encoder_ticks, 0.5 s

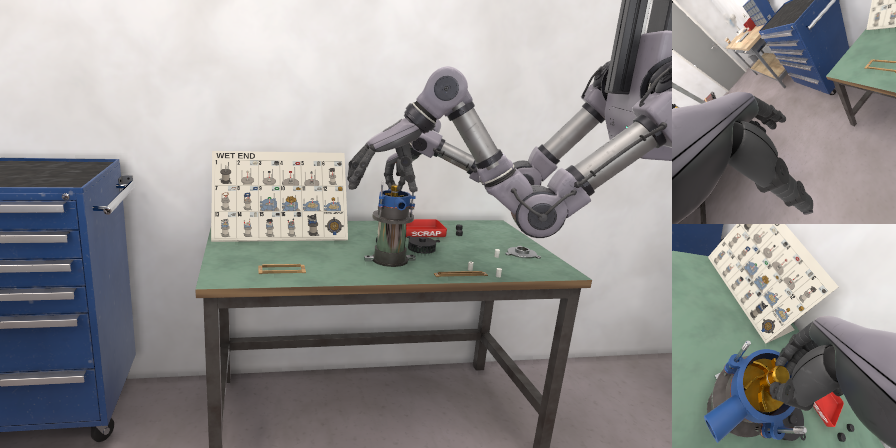R joints 30 4 83 -20 -85 39, 611 -364 260, 0 1 -100, 73 -68 -1, 19, tips 15 29 124, 22 64 125, 5 63 125, -12 42 56, -27 39 53. L joints 39 3 105 3 -107 1, 590 285 412, 0 0 -100, -100 0 0, 96, tips 15 12 123, 26 -105 124, 5 -106 125, -16 -106 122, -40 -102 103. Torso joints 518. Base. Camera 493 1326 653, 17 -94 -30, -98 -19 4
2394,2089,2990,1819,1080,2489,19,15,29,124,22,64,125,5,63,125,-12,42,56,-27,39,53,2493,2080,3246,2081,825,2057,96,15,12,123,26,-105,124,5,-106,125,-16,-106,122,-40,-102,103,518,0,0,2048

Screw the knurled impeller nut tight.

2603,2033,2585,1620,864,3172,5,17,38,122,22,61,124,5,59,123,-12,42,56,-27,39,52,2494,2080,3246,2082,825,2057,96,15,12,123,26,-105,124,5,-106,125,-16,-106,122,-40,-102,103,518,0,0,2048
